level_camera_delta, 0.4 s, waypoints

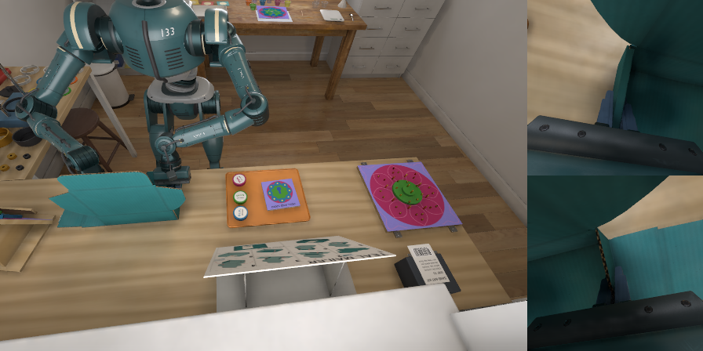R -488 756 392, 3 96 -27, -99 0 -11, 2. L -262 743 426, 5 88 -48, -99 0 -12, 8. Base. Camera 774, 5 80 59, 100 -6 0

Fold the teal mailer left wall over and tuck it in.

R496506503503498500515 L496521499501500502499 B500500500
